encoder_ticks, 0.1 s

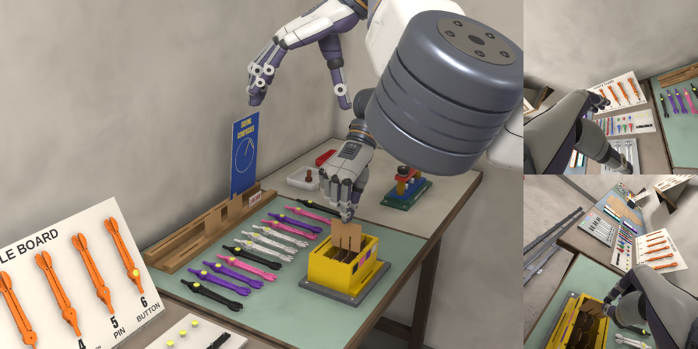R joints 40 69 -55 117 88 -48 -24, 448 -212 149, 0 9 -100, 48 87 8, 0, tips 15 39 124, 17 52 125, 7 44 64, -10 42 58, -22 41 52. L joints 102 23 -74 106 69 -101 78, 523 20 432, 0 0 -100, -100 0 0, 96, tips 15 12 123, 21 -106 124, 4 -106 125, -13 -107 122, -28 -104 102. Torso joints 760. Base. Camera 444 787 643, 15 -91 -39, -98 -18 4
2505,2830,1422,3381,3052,1500,1773,0,15,39,124,17,52,125,7,44,64,-10,42,58,-22,41,52,3210,2308,1202,3250,2836,899,2933,96,15,12,123,21,-106,124,4,-106,125,-13,-107,122,-28,-104,102,760,0,0,2048

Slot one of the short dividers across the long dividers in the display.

2487,2830,1430,3352,3111,1519,1749,0,17,45,122,18,46,123,7,45,64,-11,42,58,-21,40,53,3210,2308,1202,3250,2836,899,2933,96,15,12,123,21,-106,124,4,-106,125,-13,-107,122,-28,-104,102,760,0,0,2048
